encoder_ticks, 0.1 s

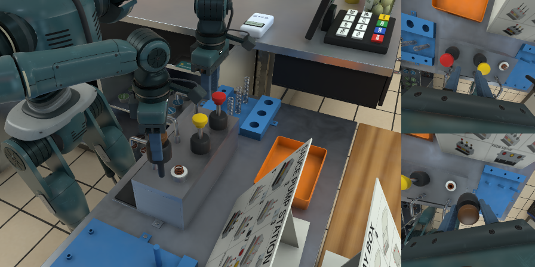R joints 111 40 -105 103 -75 86 -147, 452 -166 1074, 1 -1 -100, 45 -89 1, 50. L joints 102 24 -94 93 102 -91 -109, 458 61 1075, -1 -1 -100, 2 -100 1, 34. Torso joints 440. Base. Camera 790 -630 1567, -36 69 -63, 89 45 -1
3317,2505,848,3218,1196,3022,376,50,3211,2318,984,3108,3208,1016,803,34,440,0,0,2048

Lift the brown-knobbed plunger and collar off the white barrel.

3326,2593,832,3231,1181,3036,343,42,3200,2218,982,3050,3203,1032,843,34,440,0,0,2048
